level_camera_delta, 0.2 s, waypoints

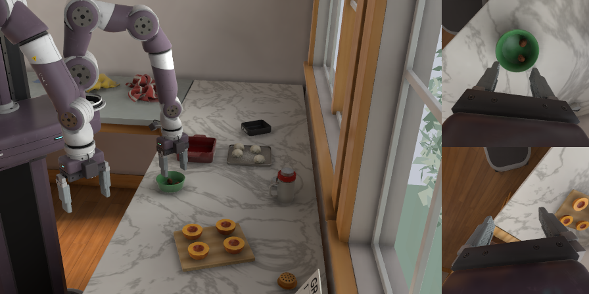R -322 634 1000, 0 100 0, 72 0 69, 94. L -146 768 1397, 1 100 1, 78 -1 63, 65. Base. Camera 854, 1 44 90, 100 -1 0

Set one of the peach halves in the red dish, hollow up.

R501500499500500500500 L524487465498500501500 B500500500
